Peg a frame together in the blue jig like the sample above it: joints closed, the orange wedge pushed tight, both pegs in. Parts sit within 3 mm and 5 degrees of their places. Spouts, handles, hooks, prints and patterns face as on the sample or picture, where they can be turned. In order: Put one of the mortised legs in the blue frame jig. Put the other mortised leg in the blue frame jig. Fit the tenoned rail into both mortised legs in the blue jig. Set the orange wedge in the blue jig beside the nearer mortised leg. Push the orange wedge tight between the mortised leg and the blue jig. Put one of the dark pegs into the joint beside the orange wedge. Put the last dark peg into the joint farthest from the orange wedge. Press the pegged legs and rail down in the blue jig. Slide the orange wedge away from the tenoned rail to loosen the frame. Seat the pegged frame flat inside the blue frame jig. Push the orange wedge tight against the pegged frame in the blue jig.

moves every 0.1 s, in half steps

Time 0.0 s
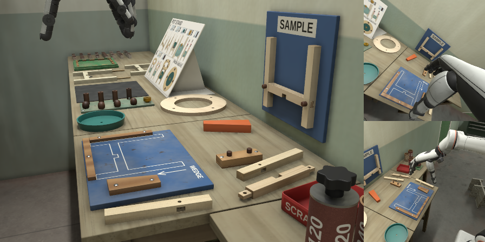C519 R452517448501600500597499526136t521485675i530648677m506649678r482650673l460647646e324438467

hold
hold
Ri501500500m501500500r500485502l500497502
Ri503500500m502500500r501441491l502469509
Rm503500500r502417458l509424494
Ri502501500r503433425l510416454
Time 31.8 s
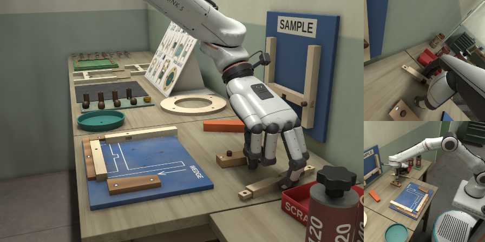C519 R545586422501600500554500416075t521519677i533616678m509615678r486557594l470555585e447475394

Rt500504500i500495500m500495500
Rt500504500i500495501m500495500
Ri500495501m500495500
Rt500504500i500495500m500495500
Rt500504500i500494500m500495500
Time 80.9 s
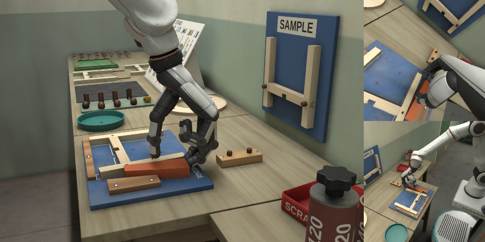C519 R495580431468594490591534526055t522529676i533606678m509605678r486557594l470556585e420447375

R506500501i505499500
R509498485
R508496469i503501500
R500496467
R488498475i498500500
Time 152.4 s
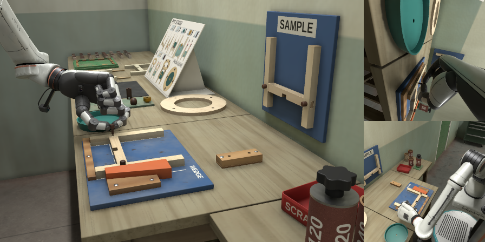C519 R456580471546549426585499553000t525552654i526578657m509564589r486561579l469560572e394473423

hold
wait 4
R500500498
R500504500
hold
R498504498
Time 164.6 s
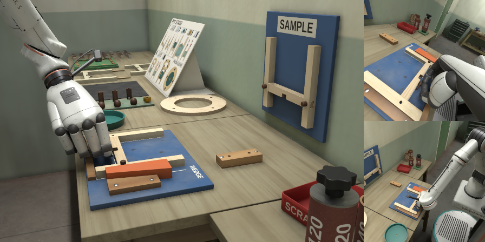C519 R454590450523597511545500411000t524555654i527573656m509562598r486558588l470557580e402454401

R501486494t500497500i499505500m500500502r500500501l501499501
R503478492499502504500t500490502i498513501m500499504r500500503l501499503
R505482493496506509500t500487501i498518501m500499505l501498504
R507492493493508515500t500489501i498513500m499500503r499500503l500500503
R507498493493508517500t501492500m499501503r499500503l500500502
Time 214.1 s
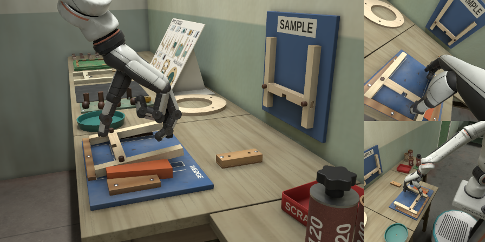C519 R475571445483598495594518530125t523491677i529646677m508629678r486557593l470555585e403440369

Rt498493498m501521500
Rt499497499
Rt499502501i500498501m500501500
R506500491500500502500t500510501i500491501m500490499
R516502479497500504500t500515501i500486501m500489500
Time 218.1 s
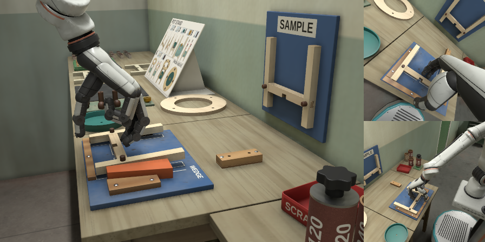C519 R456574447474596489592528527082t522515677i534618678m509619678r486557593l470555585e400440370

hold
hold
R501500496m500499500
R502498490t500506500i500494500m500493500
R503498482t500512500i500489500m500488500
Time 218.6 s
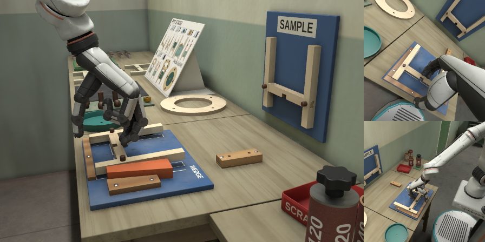C519 R455574446473596489592529527080t522516677i534616678m509617678r486557593l470555585e400440369

R505500472502498502500t500512500i500488500m500500499
R508500469t500503499i499498499m500498499
R507500473502498500500t500513498i499494499m500490498r500501497l500501497
R504500478502498500500t500502500i500498500m500495500r500500501l501500500
R503498484t500501501m500496501r500500501l500500501
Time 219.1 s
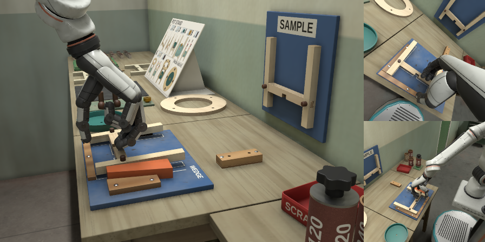C519 R457574440472595490591530529051t522532676i533604678m509605677r486557592l470556583e398439365

R502498490t500506500i500496500m500497500r499500500l501500500
Rt501519496i499490498m500490497r500500496l500500496
R501500496t500498500i500501500m500500501r500500501l500499500
Rm500503501r500500502l500500502
hold
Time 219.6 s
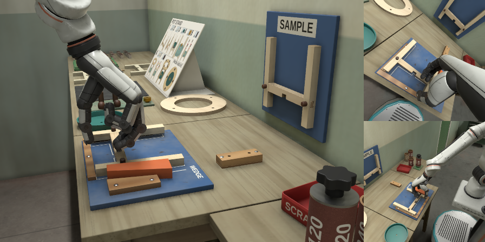C519 R457574439472595490591530529048t522533676i534603678m509603678r486557593l470555584e398439365

hold
R498502498m500501500
R498508498500498500500t500499500
R498512498
R498510498
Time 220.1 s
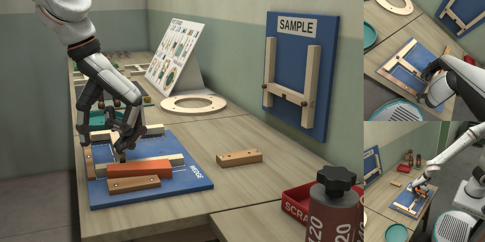C519 R457576439472595490591530530054t521529676i534604678m509604678r486557594l470556585e399439366

R498510498
R498510498502500498500
R498512498
R496514497
Ri501504501
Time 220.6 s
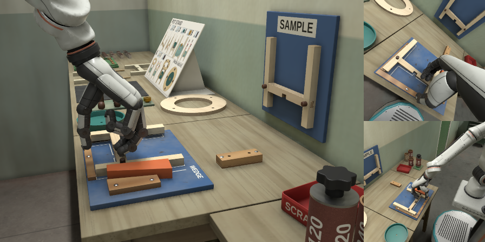C519 R458577439473596491591528530052t521529676i533601677m509604678r486557594l470556585e399439366

R495512495
R495512495497498504500i501507502
hold
Ri501508502
R492510497i502509502
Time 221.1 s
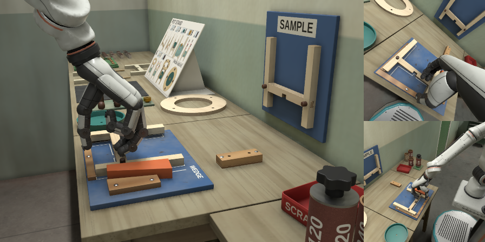C519 R458577439474596492591528531052t521529676i533600677m509604678r486557594l470556585e399439366

R494496497i502510502
R494482499i502510502
R493468515i501508501
R488462532i500499499
R481474560i499495499
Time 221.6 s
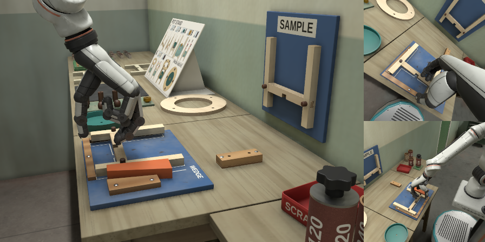C519 R455571444473596491591529530056t521529676i535608679m509604678r486557594l470556585e397439365

R475490583i499495499
R470498596
R467500600
R467500600i500499500
R468500596
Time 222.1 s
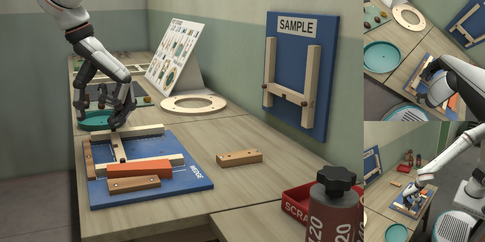C519 R447570471472595489591530530054t521529676i534604678m509604678r486557594l470556585e401443380

R473506578
R482516554
R491528527
R499534506
R501522494
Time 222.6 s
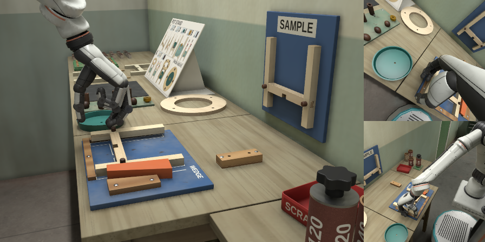C519 R444577481472595490590530530054t522529676i534604678m509604678r486557594l470556585e403448391

R501506494
hold
hold
hold
R501498494
R502498488
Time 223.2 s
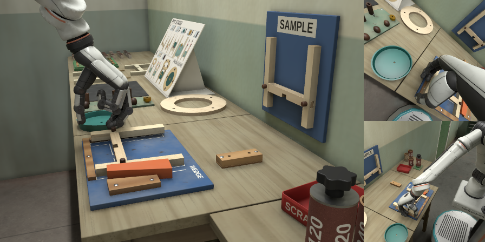C519 R444577481472596490590530531054t522529676i534604678m509604678r486557594l470556585e403448391

R503498486
R503498486
R504498489
R505500487
R503500486
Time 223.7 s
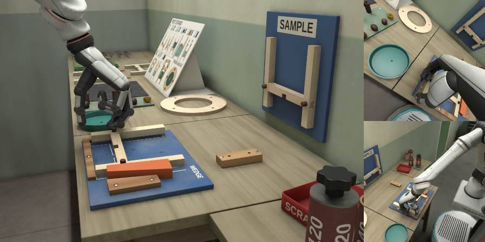C519 R445577478472596491590530531054t522529676i534604678m509604678r486557594l470556585e403447389

R503500486
R503500486m499500501
hold
hold
R501502494498502500500m498499500
R498502500
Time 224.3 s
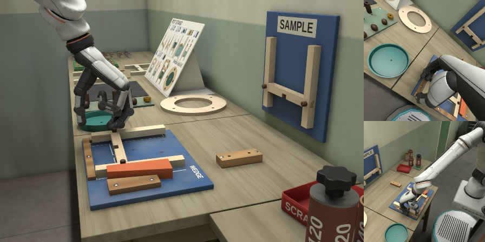C519 R445577477472596491590529532054t522529676i534604678m510604678r486557594l470556585e403447388

R495500507
R494500513
R493496517
R495480513
R499462504500502500500m501500500
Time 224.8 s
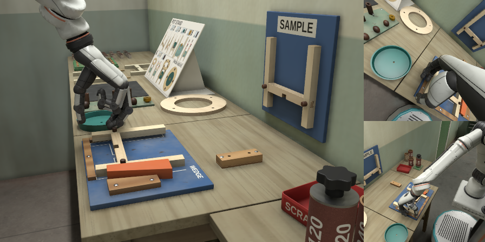C519 R444576480472596490591529530054t522529676i534604678m508604678r486557594l470556585e403448390

R503460486500512498500
R504470468500526498500
R507484449498544500500
R510494433496556499500
R511498427496562499500
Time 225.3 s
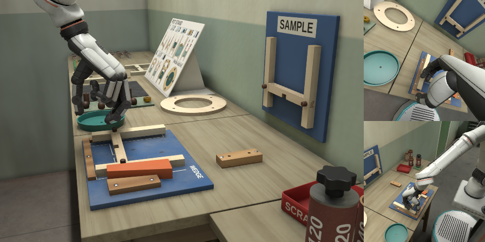C519 R445569473471596497596529507054t522529676i534604678m509604678r486557594l470556585e401444384

R511498427496562499500
R511500427494562501500
R511500427494562501500
R511500427494562501500
R512500425494562501500
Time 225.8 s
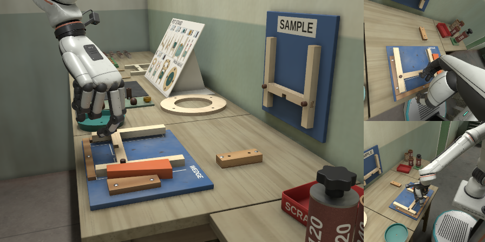C519 R448569454474596512583529452054t522529676i534604678m509604678r486557594l470556585e400442378

R511500427496562501500
R511500427495562503500
R510500427495562503500
R511500429495562503500
R508504432495556503500
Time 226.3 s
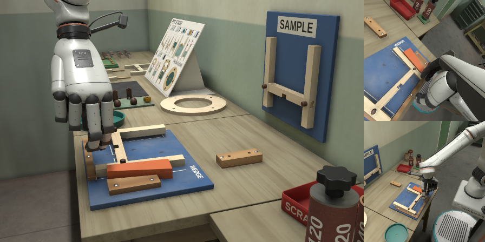C519 R452569434483596524536528411054t522529676i534604678m509604678r486557594l470556585e401441373

R509510443497548504500
R505524464498530502500
R501534484498512502500
R499526496
hold
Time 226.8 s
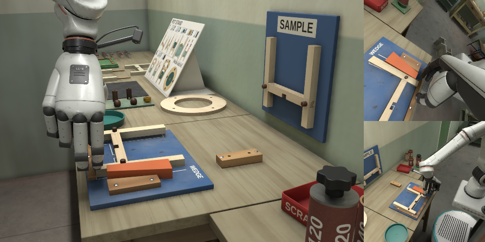C519 R453575426487596526513527405054t522529676i534604678m509604678r486557594l470556585e404442373

hold
hold
R502518500
R504534501
R508532501
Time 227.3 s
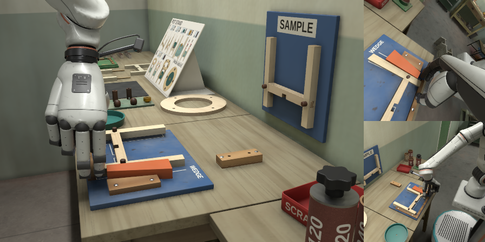C519 R454579426487596525513527405054t522529676i534604678m509604678r486557594l470556585e406443376

R514516503
R516506503
R516500503
R517498505
R517498505
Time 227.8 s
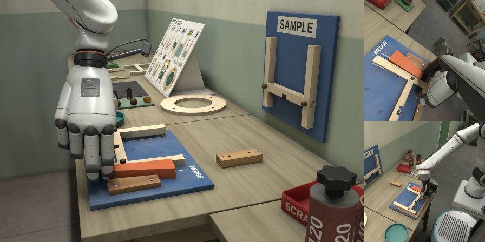C519 R457582427487596525513527405054t522529676i533604678m509604678r486557594l470556585e409444379

R519498506
R517498505
R517500505
R518500503
R512498502i501499500
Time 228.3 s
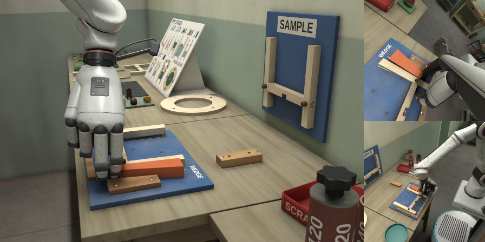C519 R462582429487596525512527404054t522529676i533605678m509604678r486557594l470556585e411445381

R506498501
hold
Ri502498500
R504498501
R512498502
R520500504
R526498505
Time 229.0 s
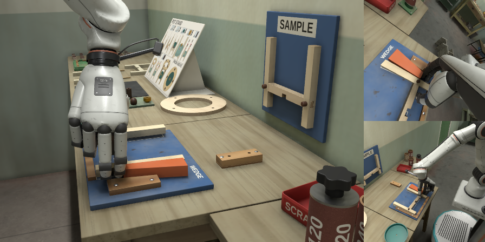C519 R464582429487596525512527404054t522529676i534604678m509603678r486557594l470556585e412446381

R525498507m500501500
R523500506i500499500
R522498504
R522498502
R522498502i499501500
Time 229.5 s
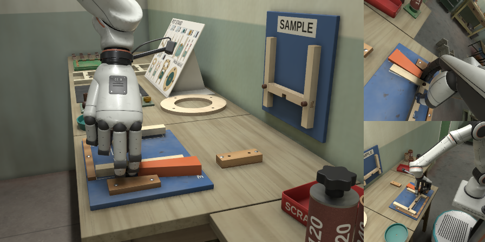C519 R470582431487596525513527405054t522529676i534603678m509604678r486557594l470556585e415448383

R520498504
R518498503
R512500500
hold
R500498498
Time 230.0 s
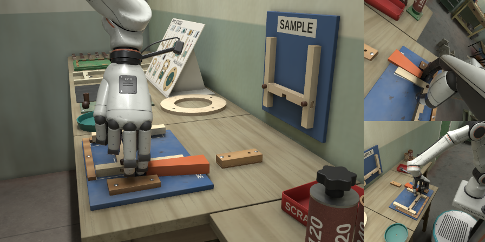C519 R474582432487596525513527405054t522529676i533604678m509604678r486557594l470556585e418449384

hold
R498496498
R492488499
R486476497
R489460496500496498500
R492452497500490498500
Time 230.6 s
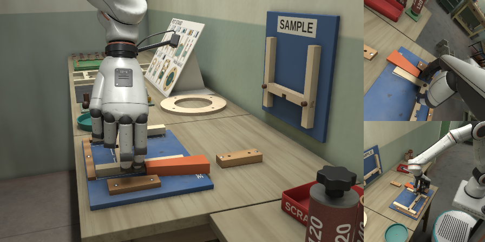C519 R473577432488596526515527405054t522529676i533604678m509604678r486557594l470556585e415447382

R493466503502472498500
R493488507502452500500
R493498507500442498500
R493498507502440498500
R490496508503438496500
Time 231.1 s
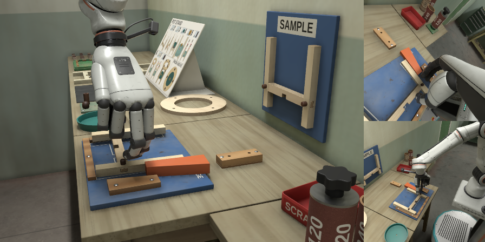C519 R470572433479596519554528420054t522529676i533604678m509604678r486557594l470556585e408444377

R490496508503438496500
R490496508504438499500
R490496508504440499500
R490496508504440499500
R490494508504438499500
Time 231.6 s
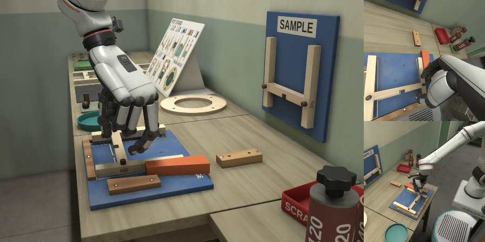C519 R468572436472596507589528465054t522529676i533604678m509604678r486557594l470556585e403441371

R490494508504438499500
R488496508504438501500
R488496508504442501500
R491498506506444501500
R493514505504460501500
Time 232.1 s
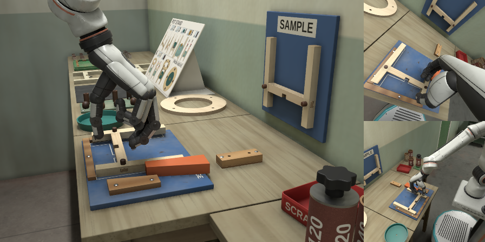C519 R465571438472596494595529515054t522529676i533604678m509604678r486557594l470556585e400439366

R496532501504478501500
R498544498502490502500
R501542494
R504526489502502500500
R505508483
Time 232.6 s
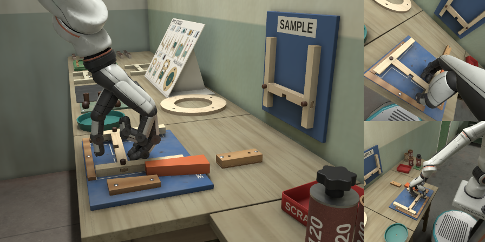C519 R465581437472595490590530531054t522529676i533604678m509604678r486557594l470556585e404441370

R503498482
R503498486
R503498486
R502500488
R501500492
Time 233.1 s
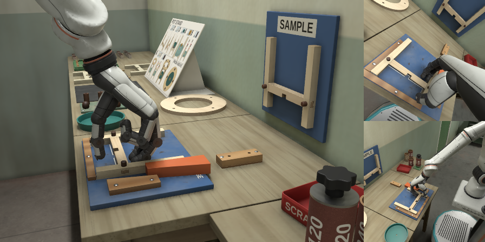C519 R466581434472596491591529531054t522529676i533604678m509604678r486557594l470556585e403440368

hold
hold
R494498509
R488498522
R483498538
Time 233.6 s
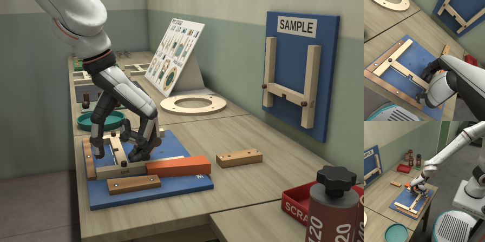C519 R465581436472596491591529531054t522529676i533604678m509604678r486557594l470556585e403440369

R480498551
R481498561
R479500561
R479498559
R480498555
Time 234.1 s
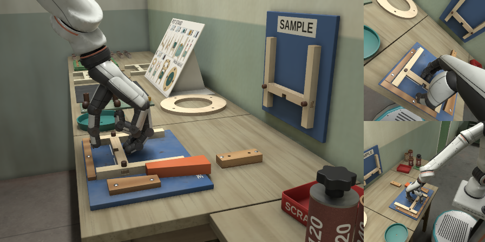C519 R459581452473596490591529530054t522529676i533604678m509604678r486557594l470556585e405443377

R484498544
R488498530
R490498521
R489498516
R490500512
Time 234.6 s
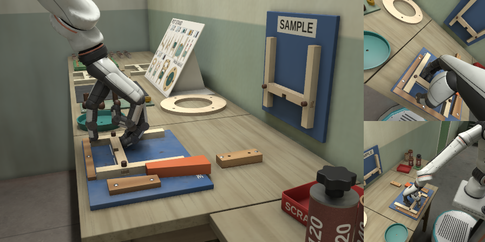C519 R456581461472596490591529530054t522529676i533604678m509604678r486557594l470556585e405445382

R490500510
R491500506
R491500506
Ri501499500
R496500501m500499500
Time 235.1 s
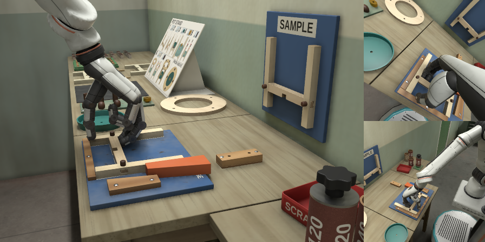C519 R454581463473596491591529530055t522529676i533605678m509605678r486557594l470556585e405445383

R496500501500498500500i501498500
Ri501498500
Rm500498499
R496500499
hold
Ri502498500
Ri502497500
Rm500498500
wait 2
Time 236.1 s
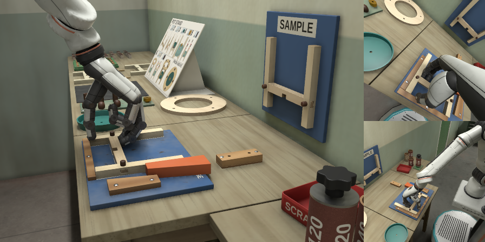C519 R454581463473596491591529530054t522529676i534605678m509604678r486557594l470556585e405445383

R505498497i501497499
R516496491
R523492486
R526486482i500501500m500501500
R526472478
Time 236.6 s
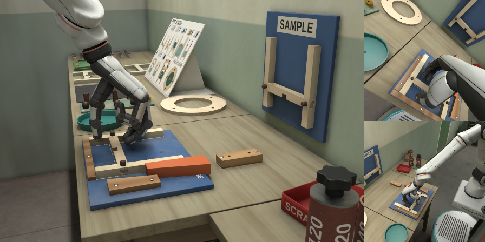C519 R459579460473596490591529531053t522529676i535602677m509603678r486557594l470556585e406445382

R525458474i499502500
R529452463
R536460450
R546476429
R555492411
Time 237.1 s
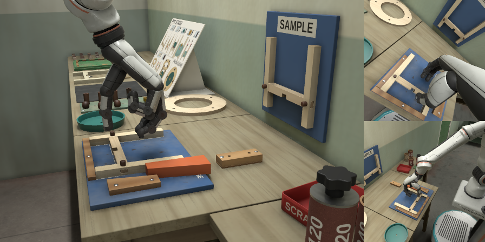C519 R469570446473596491591529531054t522529676i534604677m509604678r486557594l470556585e404441372

R561500401
R561498401
R561496403
R559498403
R556502409
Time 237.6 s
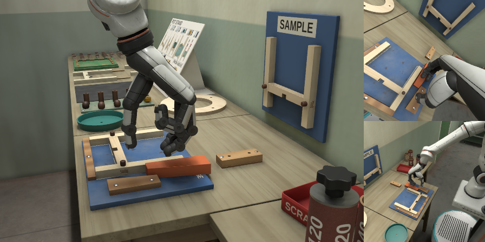C519 R486570420472596491590529531054t522529676i534604677m509604678r486557594l470556585e405440364

R547508421
R529526451
R510544481
R498544502
R496532511
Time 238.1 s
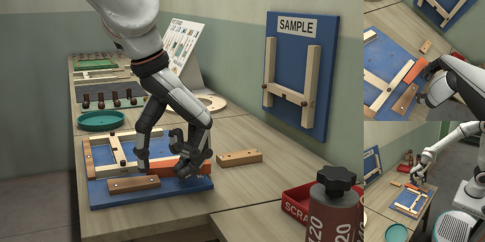C519 R491579412472596490591529531054t522529676i534604677m509604678r486557594l470556585e411441364

R495516513
R494504513
R494500513
R494500511i500500501
hold
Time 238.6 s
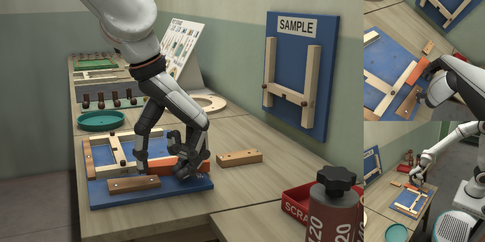C519 R490580415473596490591529531054t522529676i533604678m509604678r486557594l470556585e412442366

hold
hold
R506482499
R514464503502500502500
R531462518
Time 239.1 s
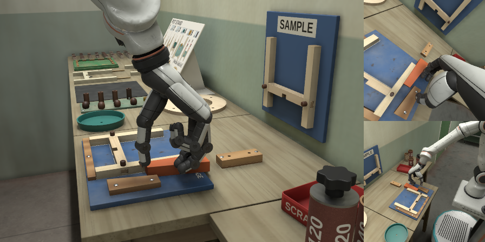C519 R492576416472596491591529531054t522529676i534604678m509604678r486557594l470556585e411442365

R548474535499502504500
R565486555497504506500
R570496562497504506500
R554512551499504504500
R535526531
